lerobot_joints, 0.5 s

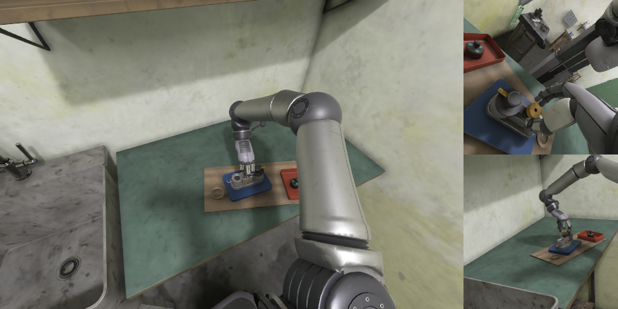R joints 118 36 20 69 -28 -90 -160, 451 -296 108, 0 0 -100, -94 35 0, 35, tips 13 16 104, 20 63 106, 6 63 105, -8 34 55. Torso joints 774. Base. Head -30 48. Camera 120 -41 645, 58 -33 -74, -50 -87 0
{"j1.pos": 117.5, "j2.pos": 35.8, "j3.pos": 20.4, "j4.pos": 69.2, "j5.pos": -28.4, "j6.pos": -90.4, "j7.pos": -160.1, "grip.pos": 43, "thumb_x.pos": 13.1, "thumb_y.pos": 15.7, "thumb_z.pos": 104.5, "index_x.pos": 20.2, "index_y.pos": 63.2, "index_z.pos": 105.8, "middle_x.pos": 5.8, "middle_y.pos": 62.8, "middle_z.pos": 105.5, "ring_x.pos": -8.3, "ring_y.pos": 33.9, "ring_z.pos": 55.2, "t1.pos": 774.3, "forward.pos": 0.0, "left.pos": 0.0, "turn_left.pos": 0.0, "pan.pos": -30.0, "tilt.pos": 48.1}

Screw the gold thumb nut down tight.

{"j1.pos": 117.5, "j2.pos": 32.7, "j3.pos": 20.8, "j4.pos": 71.5, "j5.pos": -36.2, "j6.pos": -91.0, "j7.pos": -171.6, "grip.pos": 44, "thumb_x.pos": 13.0, "thumb_y.pos": 15.6, "thumb_z.pos": 104.5, "index_x.pos": 20.2, "index_y.pos": 63.5, "index_z.pos": 105.8, "middle_x.pos": 5.8, "middle_y.pos": 62.7, "middle_z.pos": 105.5, "ring_x.pos": -8.3, "ring_y.pos": 33.9, "ring_z.pos": 54.9, "t1.pos": 774.3, "forward.pos": -0.1, "left.pos": -0.1, "turn_left.pos": 0.0, "pan.pos": -29.9, "tilt.pos": 48.1}
